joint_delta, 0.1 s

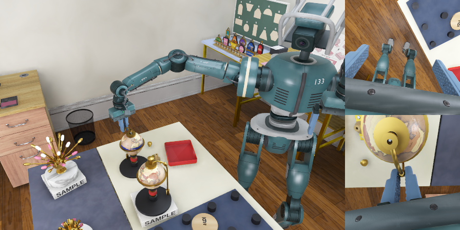R joints -5 101 -19 56 -67 77 -94, 292 -731 987, -1 0 -100, 83 -56 0, 10. L joints 133 10 -111 66 -47 98 -129, 479 44 1256, 0 0 -100, 0 -100 0, 110. Torso joints 430. Base. Camera 1189 -229 1723, -80 -24 -55, -28 96 -1

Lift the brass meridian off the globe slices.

R501503498500503502512497 B500500500
